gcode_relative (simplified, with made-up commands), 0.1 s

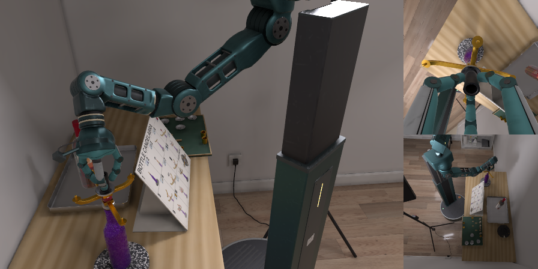R 163 564 349, 1 -1 -100, 86 -51 1, 28, tips 0 -22 152, 20 12 152, -19 11 153. Base. Camera -511 856 901, 61 -59 -52, -70 -71 -2

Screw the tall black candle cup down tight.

G91 G1 X-0.5 Y-0.8 Z-0.2 A-0.3 B-0.2 C8.4 S28.3
